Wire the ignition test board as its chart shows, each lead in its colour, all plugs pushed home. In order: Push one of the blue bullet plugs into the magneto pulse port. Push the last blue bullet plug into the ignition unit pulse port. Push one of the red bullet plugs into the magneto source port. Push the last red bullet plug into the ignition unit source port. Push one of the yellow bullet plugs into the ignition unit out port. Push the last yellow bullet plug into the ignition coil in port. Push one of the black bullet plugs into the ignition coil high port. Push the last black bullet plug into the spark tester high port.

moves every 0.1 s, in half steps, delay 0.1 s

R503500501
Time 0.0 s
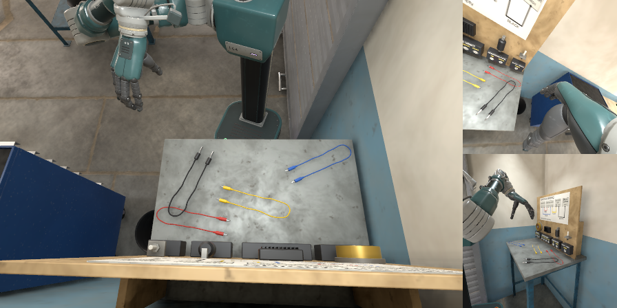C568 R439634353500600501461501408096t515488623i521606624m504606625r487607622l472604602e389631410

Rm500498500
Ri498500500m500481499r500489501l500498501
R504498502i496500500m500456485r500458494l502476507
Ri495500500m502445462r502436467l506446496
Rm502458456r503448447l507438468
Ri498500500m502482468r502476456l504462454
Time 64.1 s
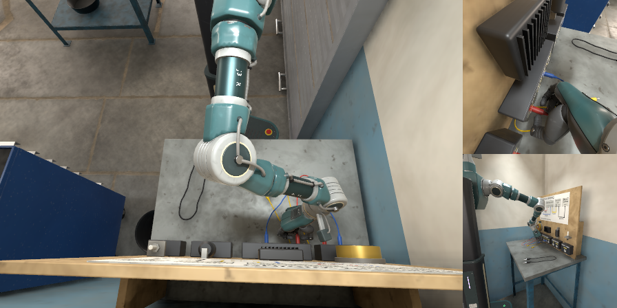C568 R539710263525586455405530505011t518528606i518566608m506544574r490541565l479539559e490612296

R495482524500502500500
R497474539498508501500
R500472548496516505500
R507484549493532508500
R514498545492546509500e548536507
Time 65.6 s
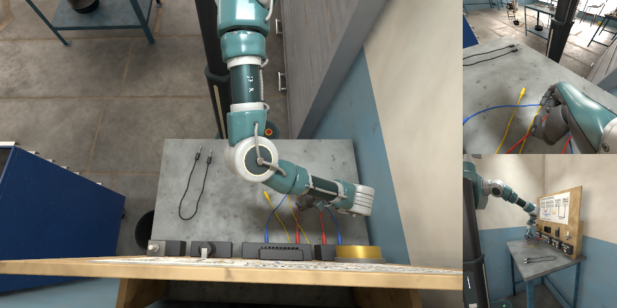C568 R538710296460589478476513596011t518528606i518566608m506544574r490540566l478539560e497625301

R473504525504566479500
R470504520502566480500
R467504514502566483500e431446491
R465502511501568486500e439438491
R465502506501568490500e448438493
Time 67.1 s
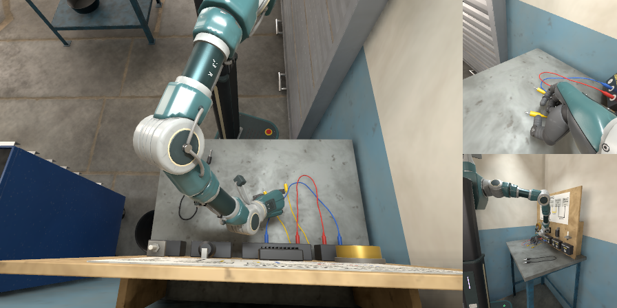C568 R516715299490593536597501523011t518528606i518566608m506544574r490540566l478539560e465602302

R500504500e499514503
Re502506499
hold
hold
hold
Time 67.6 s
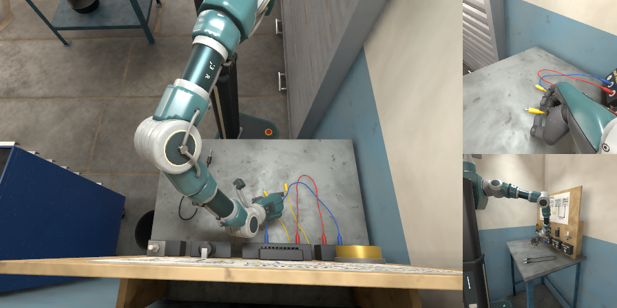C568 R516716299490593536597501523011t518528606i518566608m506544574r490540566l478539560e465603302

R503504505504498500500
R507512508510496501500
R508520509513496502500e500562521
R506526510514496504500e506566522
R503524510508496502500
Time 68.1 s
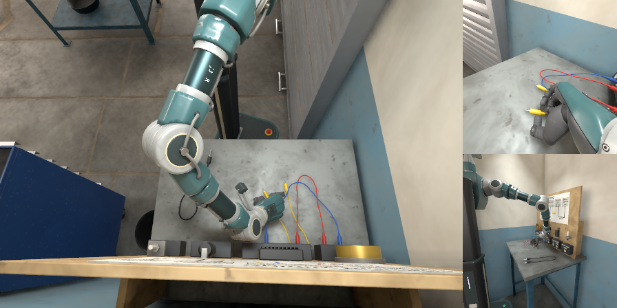C568 R517720300488589543597501526011t518528606i518566608m506544574r490540566l478539560e465614305

R502518508503498501500
R500514507
R499508505
R498504504l501500500
hold
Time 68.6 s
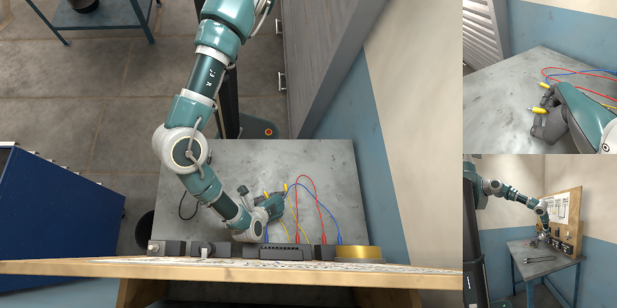C568 R518724301487589544596500527011t518528606i518566608m506544574r490540566l479539560e466618306

R499500503
hold
Rt499502500i500497500
Rt499505500i500495500
hold
Ri501495500
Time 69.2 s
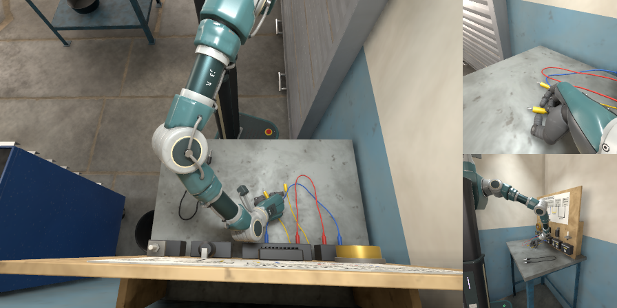C568 R518724301487589544596501527006t517532606i518562608m506544574r490540566l479539560e466618306

R499502503i501495500
Ri501495500
Rt500502500i500495500
Rt500499500i500499499
Rt500503499i500496498m500500499r500500498l500500499
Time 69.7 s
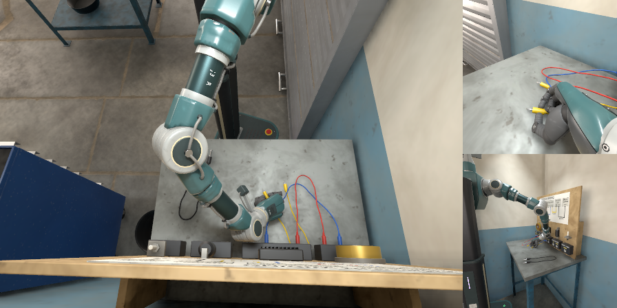C568 R518724301487589544596500527002t518533606i519557608m506544574r490540566l479539560e466618307

Rt500507497i501493496m500500497r500500497l500500497
R499500503t500508497
Ri501493497m500500497r500500497l501500497
Rm500500497r500500497
Rm500500497l501500498
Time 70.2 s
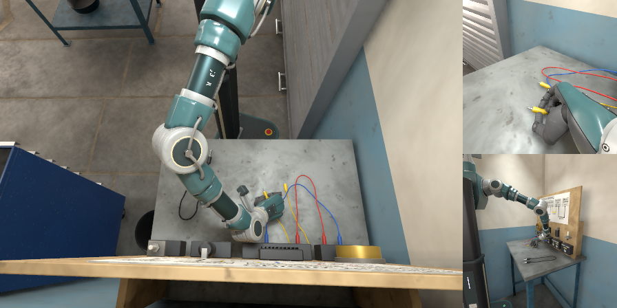C568 R518724301487589544596501527000t518534606i519556607m506544570r490540562l479539556e466618307

Rt500508497i501493497m500500497r500500497l500500498
R499498503
R498490508498498501500m500500497r500500497l500500498
R496478514497496499500m500500497r500501497l500501498e486482499
R493462520496488500500t501505498i501495498m500500497e484464493
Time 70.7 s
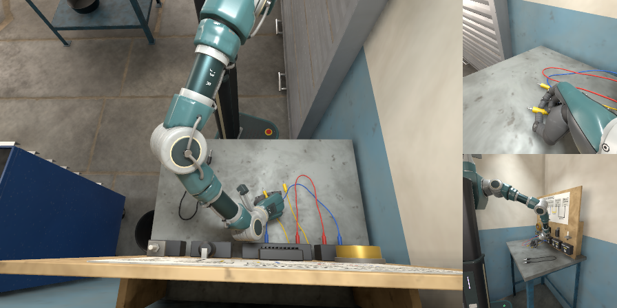C568 R517722302487589543596501528000t517535606i519556608m506544565r491540558l479540553e465616306

R489454525494478501500t501504498i501496498m500501498
R488460528493464504500r499502500l500501500
R485474527491452505500t500505498i501494498r499502500
R484480528490442506500t500506497i501494497r499502499l500501499
R482480529491434508500
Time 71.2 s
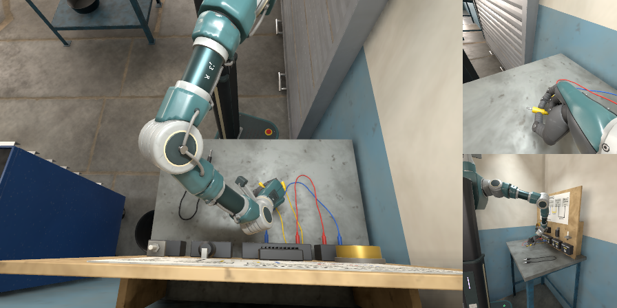C568 R513713308470591528579507561001t518534607i519556608m506545563r490543557l478541552e466604301

R479482528491430508500t500505498i500496498
R477484525490428506500i501495497
R475486512489428504500i501495498
R472488500489430504500i501495497
R473488493490430506500t501506497i501494497
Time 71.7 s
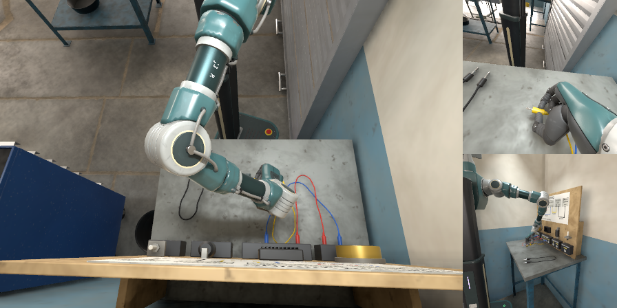C568 R506709311458591494524517596001t517534607i519556608m506545563r490543556l478542551e470603299

R473490490490428506500i501495497
R472490488489428504500i501494497m500500499
R473492485489430501500t500507497
R480492477488430500500
R488494470487428498500t500506497i501495497
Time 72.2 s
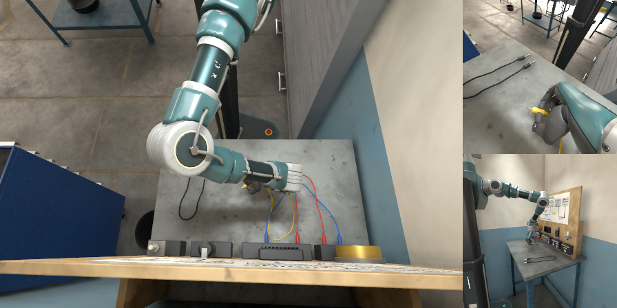C568 R500707304472588461460527587001t518534607i519555608m506545562r490543556l478542551e471601299

R493496463489428497500t501505498i501496498m500500501
R494496457491430496500l500500501
R497496454492430493500m500500502r500499501
R498496453492428493500
R503500450493432492500
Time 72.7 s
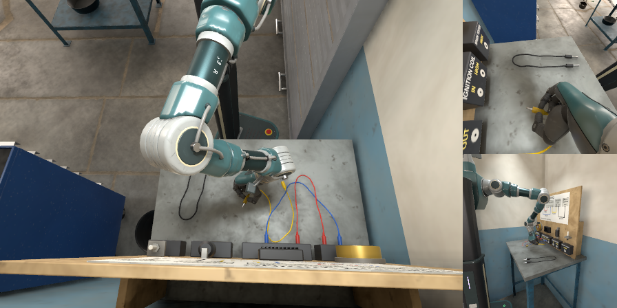C568 R500706292510584447416536541001t518534607i519556608m506545564r490542557l478542552e471594297

R508504445496440493500t500506497i501495498
R509506447497454495500i501494497m500500499r500501499
R507510452498468497500t500507496l501500499
R505512465501482497500
R502512476t500504498i500496498
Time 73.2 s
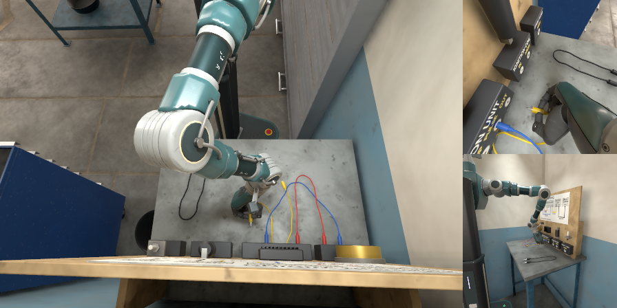C568 R503709278533583454409540506001t518534607i519556608m506545564r490543557l478541551e472589297

R499508487
Rm500500501r500500501l500500501
hold
hold
R500498496500502500500
R499498487502504499500t501507497i501494497
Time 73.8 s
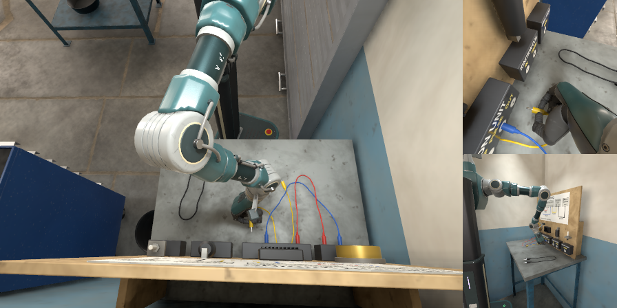C568 R503710276534583455409541506001t517534607i519556608m506545564r490543557l478541552e472590297

R500498479504504500500t501508496i501493496r500500499
R498498476504504500500t501509496m500500499l500500499
R500500479502504499500
R499498487r500500499
R500498491
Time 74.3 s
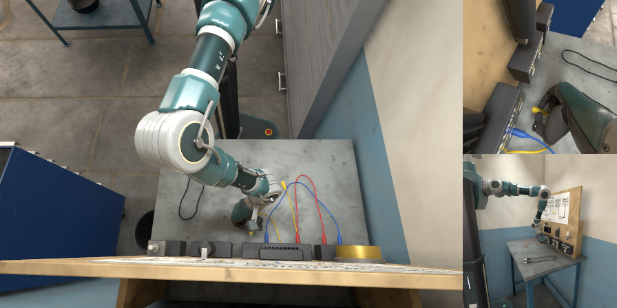C568 R503710270532584456409541511000t518535607i519556608m506545563r490543557l478541551e472590297

R500498491
R499500494
R499500494
R499498494
R500498493
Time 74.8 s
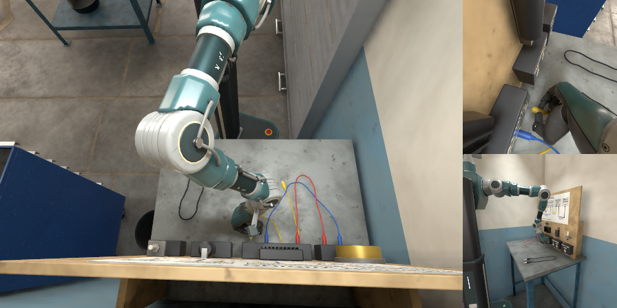C568 R503710268532584455409541511001t518535607i519556608m506545563r490543556l478541551e472590297

R500498496500500500500
Ri502492495
Rt501510495i502490495
Rt501512494i502489494
R499498498t502515491i503486491
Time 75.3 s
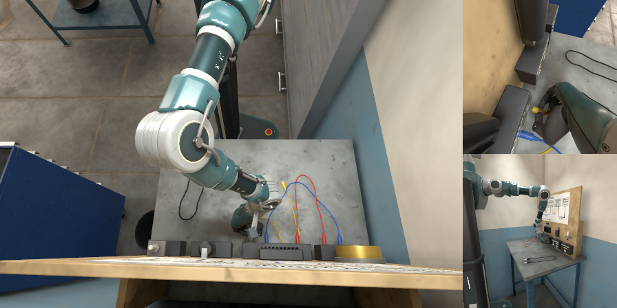C568 R503710267532584456409541511000t517535607i519556608m506545563r490543556l478541551e472590297

R500498496t503518489i504483489
R499498489t503519488i504482488
R500498484498500501500
R499498482496500500500
R498498480493500500500
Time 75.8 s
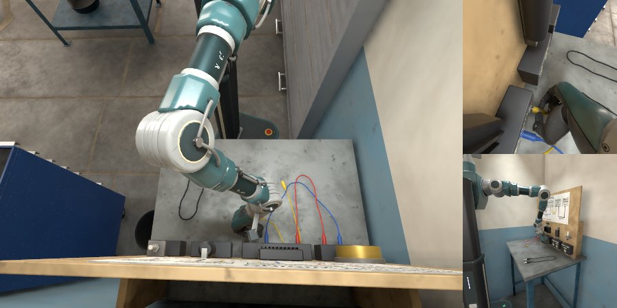C568 R503710266532584455409541511000t517535606i519556608m506545563r490543556l478541551e472591297

R498498476491500500500
hold
hold
R499496494503500501500
R500496500505500501500
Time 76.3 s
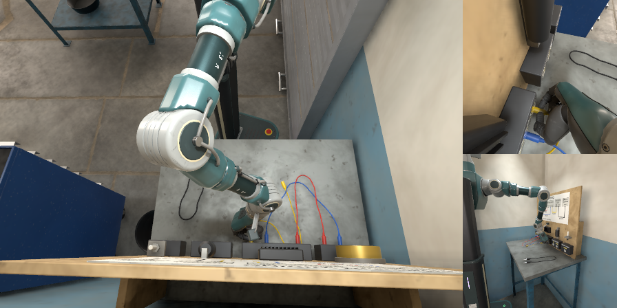C568 R503710264532582453409541509000t516535606i518556609m506545563r490543556l478541551e472591297

R500498504504500500500
R500498507504500500500
R500498507
hold
hold
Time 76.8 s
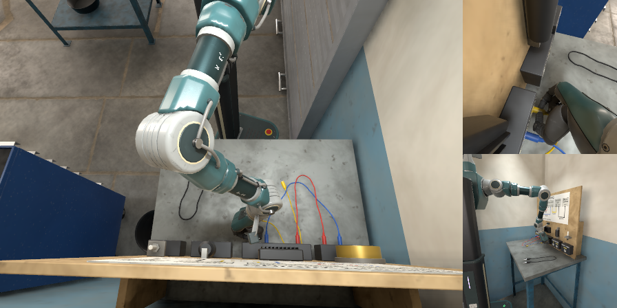C568 R503710264532584456409540511000t517535606i519556609m506545563r490543556l478541551e472590297

Rt502510495i502490494
Rt499500500i500499500
Rt500499500i500501500
Rt500498500i500502500
Rt500498500i500502500
Rt500497501i500503500
Rt500493500i499510499m500499504r500499502l501498502
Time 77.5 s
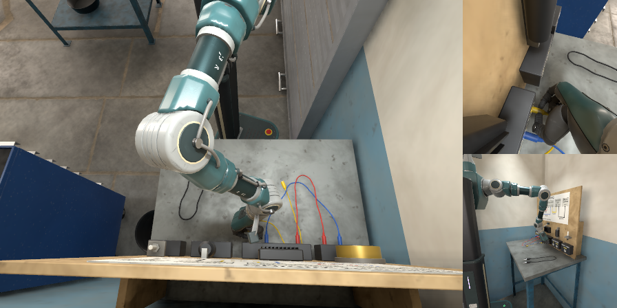C568 R503710265532584456409540511004t517532607i518558609m506545563r490543556l478541551e472590297

Rt500495499i499508499m500500506r500498506l501497503
Rt500498499i499505499m500500506r500499505l501498505
Rm500500506r500499503
Rm500499505r500500502
Rr500500502l500500502
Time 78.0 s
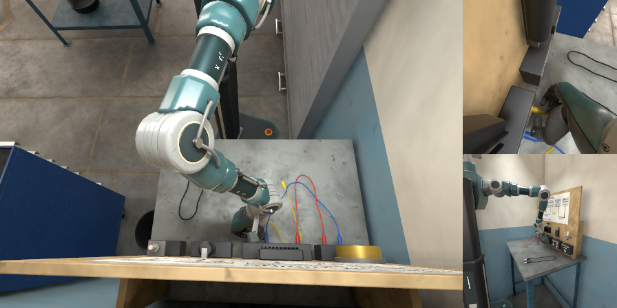C568 R503710265532584456409540511012t517528606i517566608m506544571r490541562l479539556e472590297

Rm500500502r500500503
Rl500500502
R498494508r500500502
R497486518l501500502
R495478531500504500500r500499501
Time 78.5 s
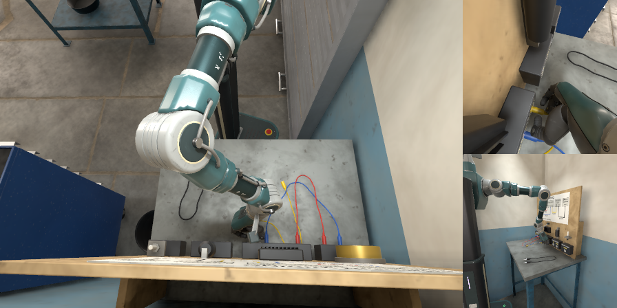C568 R503709266532584456409541511011t517528606i517566608m506543574r490541565l478539558e473588296

R495472544501512502500
R502476547504526502500
R515488542505540501500
R525500539508554502500
R531504538510564501500
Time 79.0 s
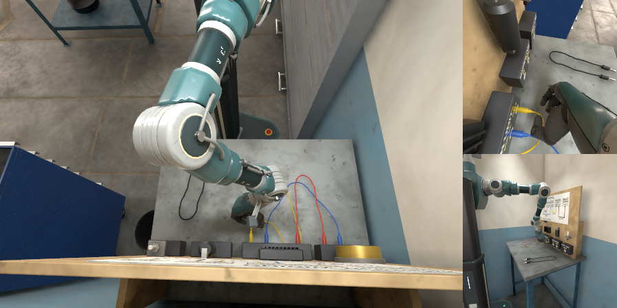C568 R503704276520585452414539533011t517528606i517566608m506543574r490540566l479539560e473589296

R534506540512568500500
R535506545513568499500
R536506546513568499500
R538506547513568499500
R537506548515568498500
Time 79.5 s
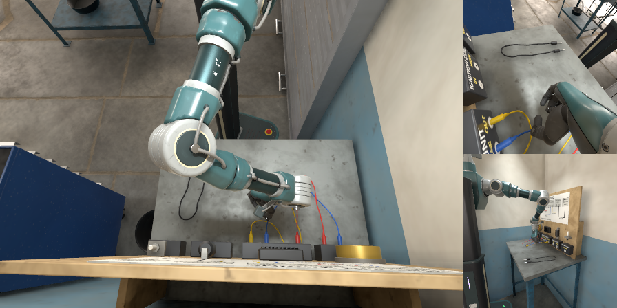C568 R512706287489591459452531582011t517528606i517566608m506543574r490540566l479539560e473604299

R536508546514568497500
R535508542512568498500
R534508540513568499500
R533508537513568499500
R530508531513568499500
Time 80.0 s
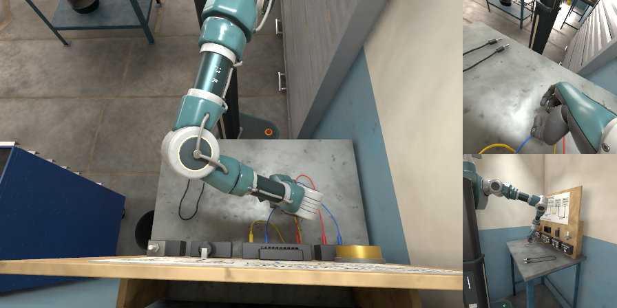C568 R521708299471594484512520597011t517528606i517566608m506543574r490540566l479539560e473612301

R528508525513568499500
R525508520514568501500
R522508515516568500500
R521508513518568499500
R519506510518564499500
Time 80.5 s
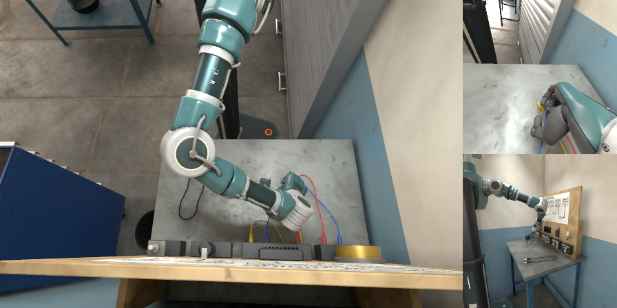C568 R529711306470594517569508572011t517528606i517566608m506543574r490540566l479539560e469615303

R517506506515558498500
R514508504513548499500
R508510502511536499500
R503514498506524499500
R501518495502512499500
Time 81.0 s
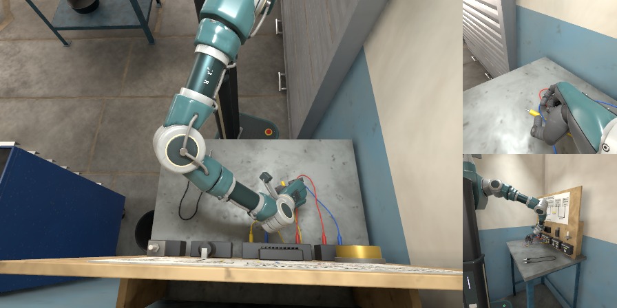C568 R533713308484590540594501535011t517528606i517566608m506543574r490540566l479539560e465618307

R501516497
hold
R499500503500500500500
hold
hold
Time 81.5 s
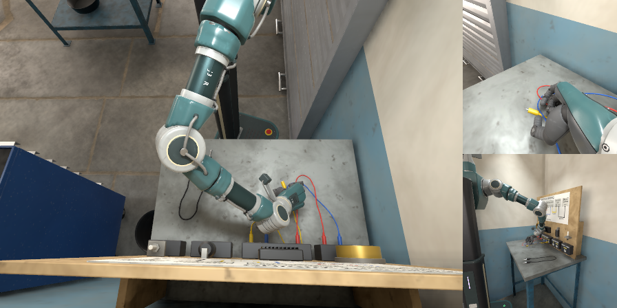C568 R533716307485590541595501532011t517528606i517566608m506543574r490540566l479539560e465620308

R499504510
R498510517503498501500
R496516525505498501500
R497518527505498501500
R498522524
R499522514
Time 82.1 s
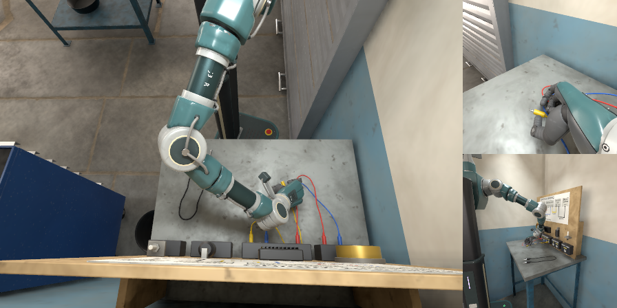C568 R533720312484588544594501533011t517528606i517566608m506543574r490540566l479539560e466625310

R498518508500500500500
R498512504
R500506500
R501504495
R504502491r500501501
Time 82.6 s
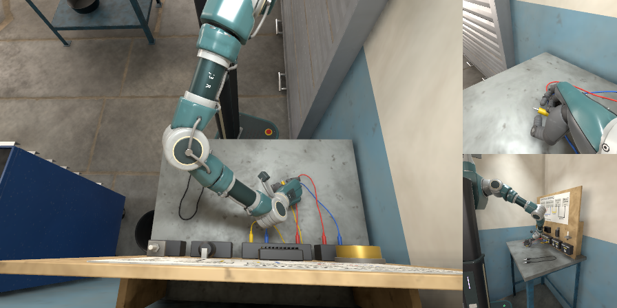C568 R533723313484588544594500533011t517528606i517566608m506543573r490540566l479539560e467628311

R505502488m500500502
R503502489
R500502493
hold
hold
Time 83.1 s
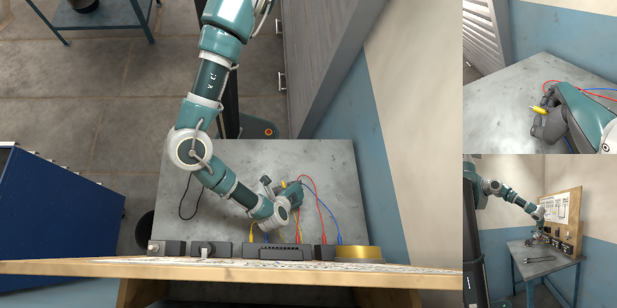C568 R534724310484588544594500533011t518528606i517566608m506543575r490541567l479539560e469629311

Ri500499500m500500499
hold
hold
Rt499505500i500495500
hold
hold
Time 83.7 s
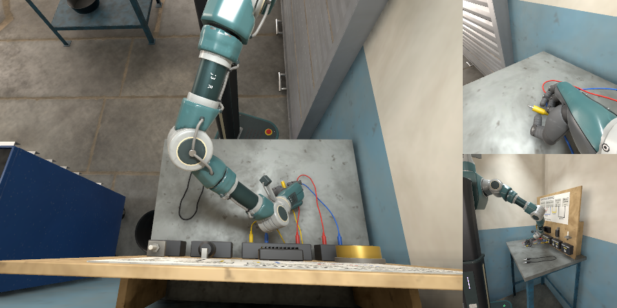C568 R534724310484588544594500533006t518531606i518562608m507543574r490541567l479539560e469629311

Ri501495500
hold
Rt500501500i501495500
Rt500502500i500495500
R498500504t500500499i500498499r500500499
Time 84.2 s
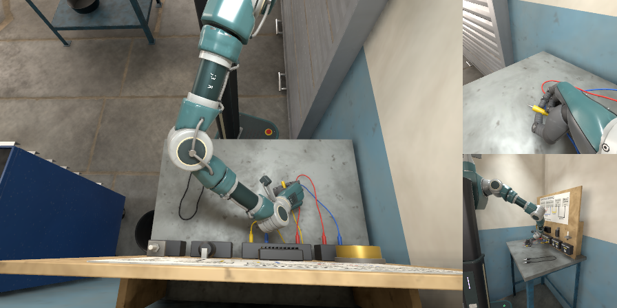C568 R534724310484588544594500533002t518533606i519558608m507543574r490541567l479539560e469629311

Rt500504498i501495497m500500498r500500497l500500498
Rt501508497i502492496m500500497
R499500503t500507498i501494497m500500497r500500497l501500497
Rt500505498i500495498m500500497r500500497
Rt500506498i500494497m500500497l501501497
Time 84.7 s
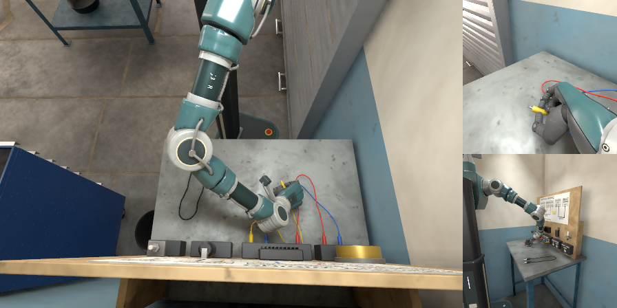C568 R534724310484588544594501533000t518535606i519556607m507543570r490541563l479539557e469629311

Rt501507497m500500497r500500497
Rt501508497i501493497m500500497r500500497l500500498
R499500503m500500497l500500498
R493496511500496500500m500500497r500501497l500500498
R483492523498492501500i502492496m500500497l500501498
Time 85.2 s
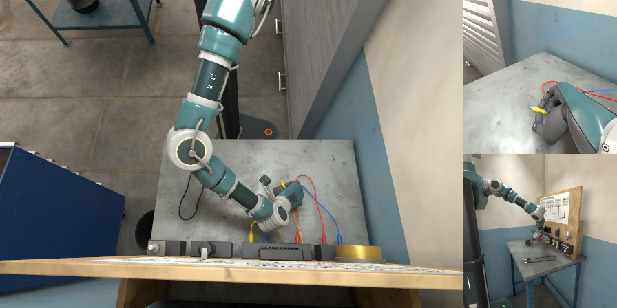C568 R533723311483588544594501534000t517535606i519556608m507543566r491541559l479540553e468628311

R472484532496484500500t501507497i502493496m500501498
R465478536495474499500t501504499i501495498m500501498r499501498l500501499
R462476531494462501500t501503499i500496498m500501500r499501499l500501499
R463478524495452503500t501504498i500495497
R460476518494440501500t501505498i501494497r500501500
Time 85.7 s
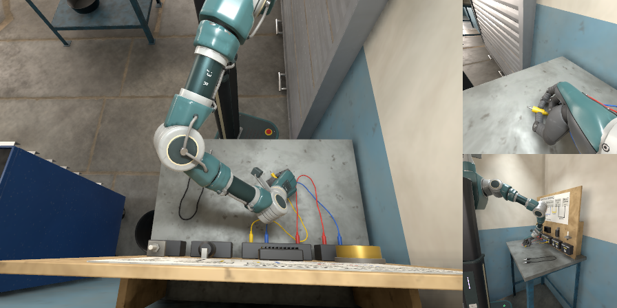C568 R523718318472590533580503559001t518535606i519556608m507545564r490542557l478541551e465620308

R454474517494434501500t501506497m500500499
R450474513492430502500t501507497i501493496r500501499
R448476506492430502500t501508496
R447478496494430501500i501492495l500501500
R445482488495430503500
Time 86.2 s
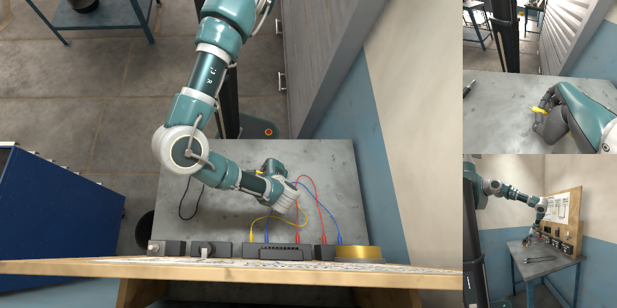C568 R510712318459591504528508596000t517535606i519556608m507545563r490543556l478541551e468612303

R444484483493432504500
R443484482492432502500
R442484480494430501500
R445486476494430501500t501507497i502493496
R452488468497432502500t500505498i501495497
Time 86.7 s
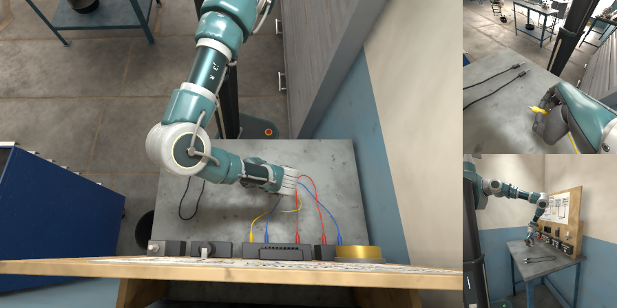C568 R495708311466590473464514592000t517535606i519556608m507545563r490543556l478542551e469603300

R457490458497432502500i501494497
R461494451497430502500i500495497
R462494450497430502500t501504499i501496498m500500501
R463494447497430502500t501504498r500500501l500499500
R464496445496432500500t501505498i501494497
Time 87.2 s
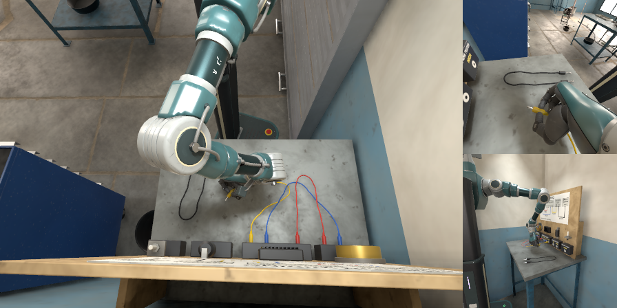C568 R485706296489589456415515551001t517535606i519556608m507545563r490543556l478542551e471594297

R471500438497436499500i501495498
R481502435498444501500i501495497r500500499
R487506441498458501500t501506497i501494496m500500499l501501500
R491508452500474500500t501507497i501493496
R496510465499488498500t501508496
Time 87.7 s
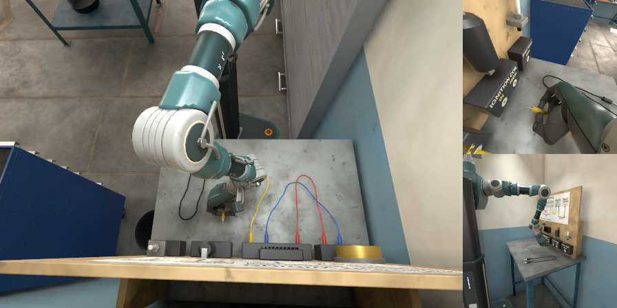C568 R480708280510589456402516508001t517535606i519556608m507545563r490543556l478542551e473587296

R499510478t501507497
R500508491t501505498i500496497
R499502498498500501500t501504499i500496498m500500501
Rr500500501l500499501
R502498503500500500500m500500502
